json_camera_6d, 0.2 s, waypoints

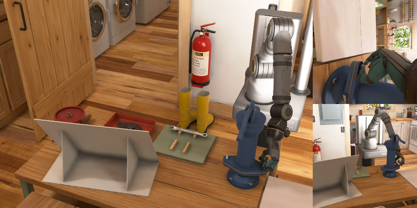R 386 232 1420, -50 76 42, 9 52 -85, 8, tips 14 24 91, 15 54 91, 5 36 61. Base. Camera 1035, -2 -85 -53
{"arm": {"position": [0.386, 0.232, 1.420], "rotation": [0.864, 0.382, 0.327, 0.088, 0.525, -0.847], "gripper": 0.008, "thumb": [0.014, 0.024, 0.091], "index": [0.015, 0.054, 0.091], "middle": [0.005, 0.036, 0.061]}, "base": [0.000, 0.000, 0.000]}

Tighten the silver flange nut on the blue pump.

{"arm": {"position": [0.386, 0.234, 1.420], "rotation": [0.778, 0.325, 0.537, 0.319, 0.533, -0.784], "gripper": 0.003, "thumb": [0.015, 0.028, 0.090], "index": [0.015, 0.050, 0.092], "middle": [0.005, 0.036, 0.062]}, "base": [0.000, 0.000, 0.000]}
